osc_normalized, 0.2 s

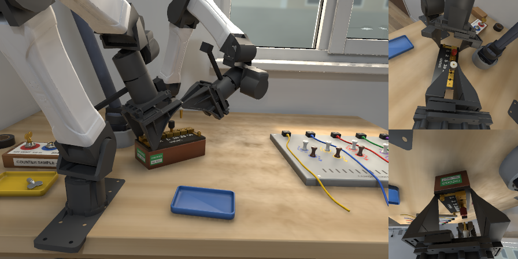R 112 -114 837, 32 26 -91, -66 75 -1, 74. L 185 -32 911, -63 -58 -52, -67 74 -1, 14. Camera 285 -695 1071, -10 94 -32, 99 12 4

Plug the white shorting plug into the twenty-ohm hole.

[0.000, 0.000, 0.000, 0.000, 0.000, 0.000, -0.78, -0.013, 0.007, -0.082, 0.009, 0.012, -0.009, 0.88]
